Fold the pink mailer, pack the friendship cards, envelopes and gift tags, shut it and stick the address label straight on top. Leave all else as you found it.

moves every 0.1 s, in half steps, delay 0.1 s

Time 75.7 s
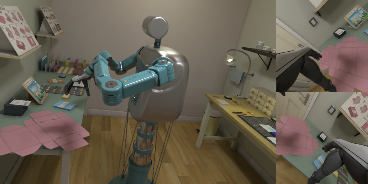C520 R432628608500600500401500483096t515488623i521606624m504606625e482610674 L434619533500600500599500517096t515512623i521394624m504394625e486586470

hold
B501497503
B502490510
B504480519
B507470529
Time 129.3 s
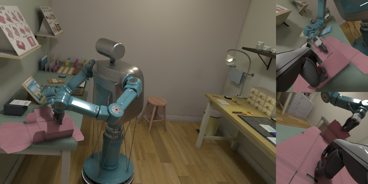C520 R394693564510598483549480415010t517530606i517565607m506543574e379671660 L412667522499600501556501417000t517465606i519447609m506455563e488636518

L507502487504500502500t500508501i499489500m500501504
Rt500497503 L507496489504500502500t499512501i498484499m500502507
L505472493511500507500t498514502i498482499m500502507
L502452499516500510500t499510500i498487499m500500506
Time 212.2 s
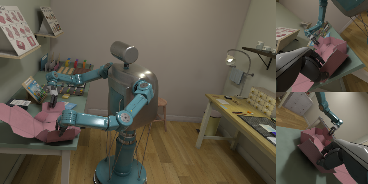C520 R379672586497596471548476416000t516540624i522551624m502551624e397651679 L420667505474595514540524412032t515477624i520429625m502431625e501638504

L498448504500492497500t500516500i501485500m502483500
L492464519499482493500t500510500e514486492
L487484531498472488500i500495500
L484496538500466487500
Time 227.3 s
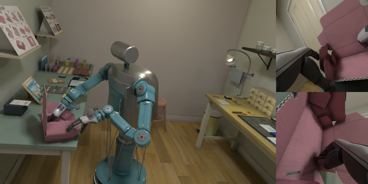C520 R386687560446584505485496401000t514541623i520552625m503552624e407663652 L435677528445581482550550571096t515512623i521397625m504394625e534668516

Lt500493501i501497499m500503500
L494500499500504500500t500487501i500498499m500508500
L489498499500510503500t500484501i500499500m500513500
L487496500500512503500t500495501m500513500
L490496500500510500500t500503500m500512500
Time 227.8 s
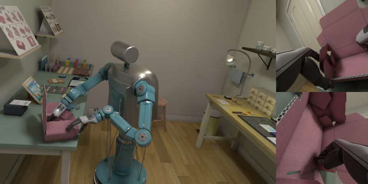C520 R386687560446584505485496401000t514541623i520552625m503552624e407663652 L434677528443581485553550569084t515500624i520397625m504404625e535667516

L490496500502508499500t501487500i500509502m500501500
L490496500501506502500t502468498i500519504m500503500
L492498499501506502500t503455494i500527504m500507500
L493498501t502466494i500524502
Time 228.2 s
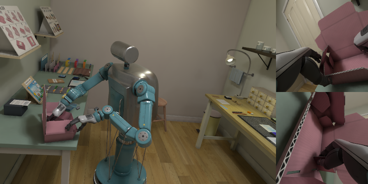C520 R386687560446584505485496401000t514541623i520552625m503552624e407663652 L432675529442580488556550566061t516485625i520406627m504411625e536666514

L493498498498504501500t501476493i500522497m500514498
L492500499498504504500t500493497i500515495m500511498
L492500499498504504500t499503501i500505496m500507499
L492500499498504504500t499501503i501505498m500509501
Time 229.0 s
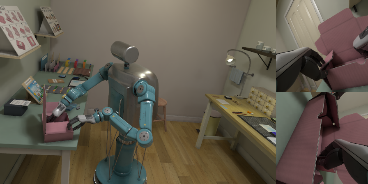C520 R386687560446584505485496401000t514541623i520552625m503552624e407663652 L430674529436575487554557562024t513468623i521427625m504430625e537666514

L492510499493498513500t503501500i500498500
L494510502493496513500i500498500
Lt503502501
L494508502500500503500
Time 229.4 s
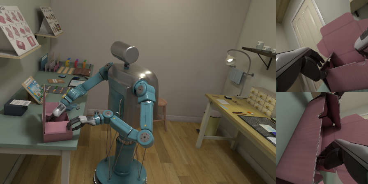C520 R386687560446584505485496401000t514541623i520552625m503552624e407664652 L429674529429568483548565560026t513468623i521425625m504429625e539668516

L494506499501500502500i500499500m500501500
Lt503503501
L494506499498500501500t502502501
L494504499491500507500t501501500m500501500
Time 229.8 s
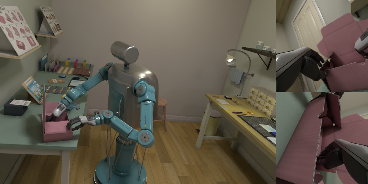C520 R386687560446584505485496401000t514541623i520552625m503552624e407664652 L429674529428567483547565560027t513469623i521424625m504429625e539668517

L494500499482502512500t500500499m500499500
L493502501480512503500t500501500i500499500m500498500
L490502503483522491500t501501500i500498500m500497500
L487504503488528482500t501502501i500497500m500497500
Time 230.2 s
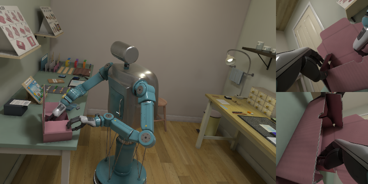C520 R386687560446584505485496401000t514541623i520552625m503552624e407664652 L429674529425563479547573549029t512470623i521423625m504428625e541668517

L486506501494532479500t501504501i500496500m500496500
L486508501498532478500t502505501i500496500m500498500
L486512501503530478500t503505501
L484514500508528475500
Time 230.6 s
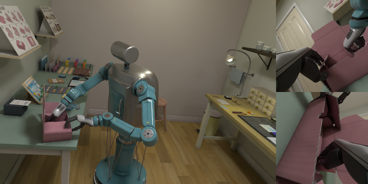C520 R386687560446584505485496401000t514541623i520552625m503552624e407664652 L427674530431572492566567533037t511473624i521418625m504424625e542659509

L486514496513524474500t503502500i500501500e481442464
L491514495513504477500i500503500
L492514493508484481500i500505500
L495514497502474486500t500499500i500505500
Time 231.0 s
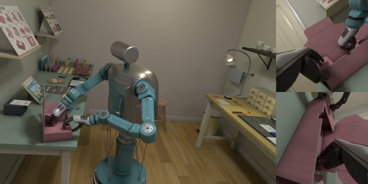C520 R386687560446584505485496401000t514541623i520552625m503552624e407664652 L426676530443582503579553531039t514476624i521420625m504424625e539649503

L496512498494472489500t500498500m500501500
L498512497490470490500
L498512497488470492500t500497500
L499512498487472490500m499504500
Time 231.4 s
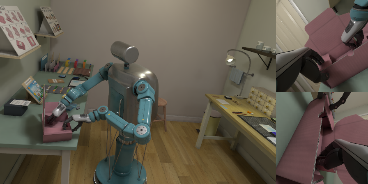C520 R386687560446584505485496401000t514541623i520552625m503552624e407664652 L426676529449585488575551543038t514476624i521424625m504422625e531654505

L497514500486474488500t499496500
L494516499482480487500m500506499
L494520499479488483500
L496518501486494486500t498497499m500507499e469504509
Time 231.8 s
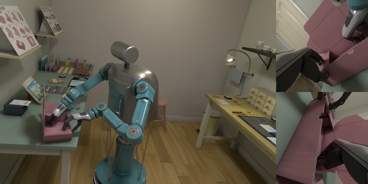C520 R386687560446584505485496401000t514541623i520552625m503552624e407664652 L426677529458586470571552548037t514474624i521424625m504421626e522660509

L496518498494496492500m500508499e485500504
L498516497499498496500
L499516496t498498500i501501500m501509499
Rt505528486i499481490m502491496 Li501502500m501509498
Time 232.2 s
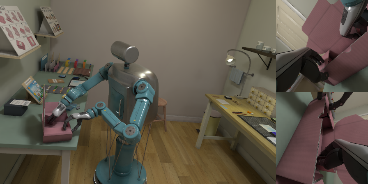C520 R386687560446584505485496401000t514541623i520552625m503552624e407663652 L426677529462585465571552547036t513474623i521423625m503422626e518660511

R500516503503498495500t502511496i500492497m501496499 Lm501510498
R501506504503496495500t500499500i500501500m499500500
R501498504505494496500t500499500m499501500 Lm501511498
R502486506503494498500t500499500i500502500m499502500 Li500502500
R509468511501484494500t501499500i500502500m500502500 Lt498497499
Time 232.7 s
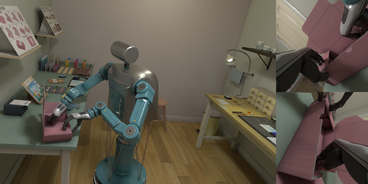C520 R387686561447585505488498401001t513538624i521554625m503554624e407663652 L426677529461585464571552547036t513475624i521424625m504424625e518660511

R517454518501474489500t501496500i500506500m500505500 Lt498496499m500510498
R517446522503468488500t501489500i500511500m501511500
R517446525503468488500t501485500i500516500m501515500
R510446528500470484500t501485500i500516500m501516500
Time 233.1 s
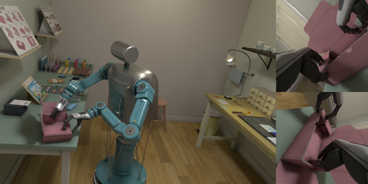C520 R390678565452587497504499400011t514534624i521559625m503560625e402659657 L426677529461585464571552547035t512475624i521424625m504424625e518660511

R501450530498472478500m501510501
R487456536499476473500
R477460539498480471500 Lt499495499m501511498
R472464542496484470500t500499500m500501500
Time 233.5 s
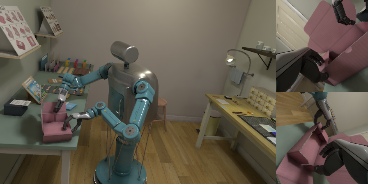C520 R391667571466593487524496403040t515519624i521575625m504575625e398653664 L426677529461585464571552547035t512475624i521424625m504424625e518660511

R472464542495484468500
R470466542494484467500 Li500501500
R470470542492484468500
R470484549488488472500
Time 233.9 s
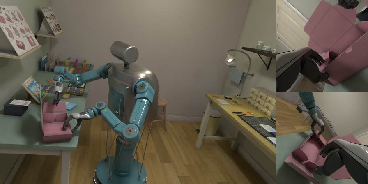C520 R387659580489597480534485407042t515519624i521575625m504576625e395649672 L426677529461585464571552547035t513475624i521424625m504424625e518660511

R471502554481490477500
R471520556474494480500 Lt499494499
R471528556469498484500 Lm501512498
R471534556469498487500
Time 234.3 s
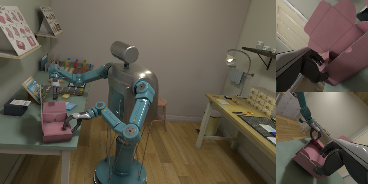C520 R382658591508594466536466413042t515519624i521575625m504576625e398652681 L426677529461585464571552547035t513475624i521424625m504424625e518660511

R471534554470498488500
R482524535480500491500 Lm500512498
R492510512492500496500
hold
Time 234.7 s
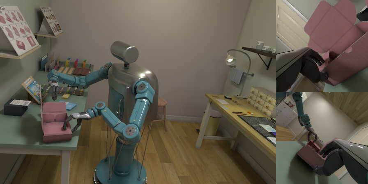C520 R377663601516584447533445423042t515518624i521575625m504576625e405659691 L426677529461585464571552547035t513474624i521425625m504424625e518660511

hold
Lt499494499
Li499500500m501513497
Li500499500
R502502499
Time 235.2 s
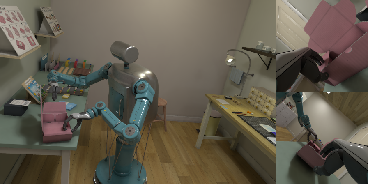C520 R377663601516583447533445423042t515518624i521575625m504576625e405659691 L426677529461585464571552547035t512474624i521425625m504424625e518660511

L500518497t499493499
R500500497
hold
hold
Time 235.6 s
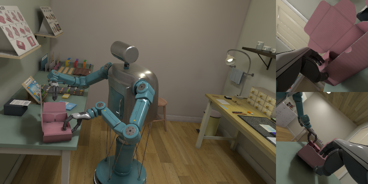C520 R377663601516583447533445423042t515518624i521575625m504576625e405659691 L426677529461585464571552547035t512474624i521424625m504424625e518660511

R503534495497508492500
R511564488496514485500 Lt500493499
R520564477496518483500e534534511 Lm501514497
R523540464497518487500 Lm501514496
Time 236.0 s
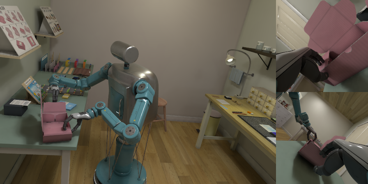C520 R379671599518581444524441423042t515518624i521575625m504576625e409663691 L426677529461585464571552547035t512474624i521424625m504424625e518660511

R525506452502512493500 Lt500493498
R528480442506506498500
R529472436507502502500
R529478434504500505500
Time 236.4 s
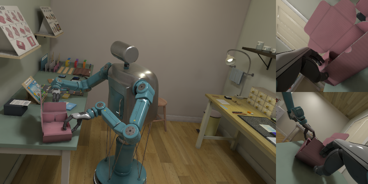C520 R385671589517581444516442420042t515518624i521575625m504576625e411666690 L426677529461585464571552547035t513474624i521424625m504425625e518660511

R529486431503498508500
R528496432506496511500i501501500 Lm500513497
R521508443511492517500
R511518456515490522500
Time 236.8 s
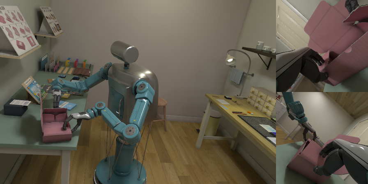C520 R390669575513585448521447418042t515518624i521575625m504576625e407665680 L426677529461585464571552547034t512474623i521424625m504425625e518660511

R505522468518490526500
R501526479520492528500
R497528487519494531500
R494528492518496529500
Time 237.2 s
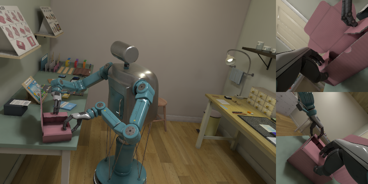C520 R391674569500592461536464414042t515518624i522576625m504576625e403662671 L426677529461585464571552547034t512474623i521424625m504425625e518660511

R496518495512498518500
hold
R497504500i499499501 Lm500513498
R497504500500500500500
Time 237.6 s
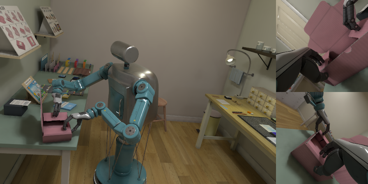C520 R390677569490594467540474412043t515518624i522577625m504576625e402660669 L426677529461585464571552547035t512474623i521424625m504425625e518660511

hold
Ri500498500m500499500 Lt501493499
R497514490506500508500t500504500i500498499m500495500
R494530479513498520500
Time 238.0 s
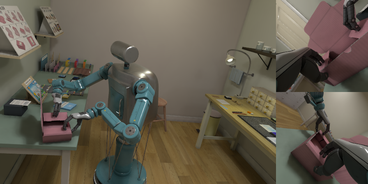C520 R390677569489594467541474412042t515518624i521576626m504575625e402660669 L426677529461585464571552547035t512474623i521424625m504425625e518660511

R492532481516500520500t500504500m500495500 Lm501513497
R494524492516502510500t500500501m500501500
R496518498514504504500t501506499i500496499m500499499
R496518501512504503500
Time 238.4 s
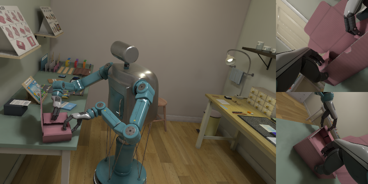C520 R388682567479595478542488410037t515521625i521575625m504572625e401659665 L426677529461585464571552547035t512474624i521424625m504425625e518660511

R497518502514504502500t500506499i500496500m500497500
R497518502514504502500i500497500 Lt501494499
R497514502512504503500t500504499i500496500m500497500
R498512501508502504500t500505499i500495499m500496499
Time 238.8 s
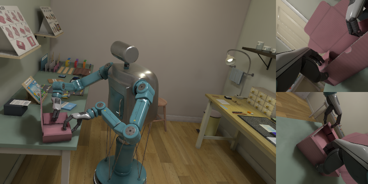C520 R388685568477597488540498408028t515527624i521570625m504569625e401657662 L426677529461585464571552547035t512474624i521424625m504425625e518660511

R497510500507502505500t501506499i500495500
R497508500508502504500t501506499i500496500m500497500
R498508501509502505500t501507499i500496500m500497500
R498508501508502507500t501507499i500495499m500496500
